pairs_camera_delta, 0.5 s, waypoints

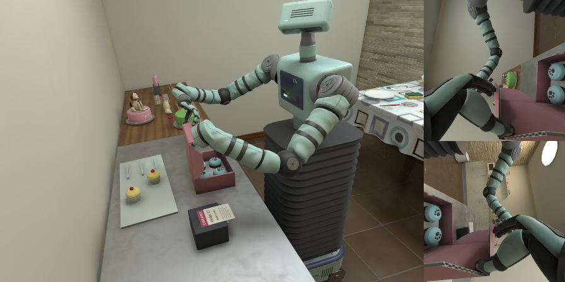R -97 -68 1150, -14 96 -24, 66 -9 -75, 59, tips 14 6 105, 17 78 105, 4 78 105. L -63 -12 1038, -44 45 78, -26 76 -59, 67, tips 11 0 105, 18 -79 105, 3 -79 105. Base. Camera 713, -9 -88 -47

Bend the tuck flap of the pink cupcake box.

R: position x=+3 y=+13 z=+3 rotation rx=+11.6 ry=-6.4 rz=+14.0 grip=+15 thumb thumb_x=-3 thumb_y=-13 thumb_z=-1 index index_x=+1 index_y=+2 index_z=+1 middle middle_x=+0 middle_y=+1 middle_z=-1 | L: position x=+2 y=+10 z=+9 rotation rx=-18.0 ry=-4.0 rz=+6.6 grip=-6 thumb thumb_x=+1 thumb_y=-6 thumb_z=+0 index index_x=+0 index_y=+4 index_z=+0 middle middle_x=+0 middle_y=+3 middle_z=+0 | base forward=+0 left=+0 turn_left=+0.0
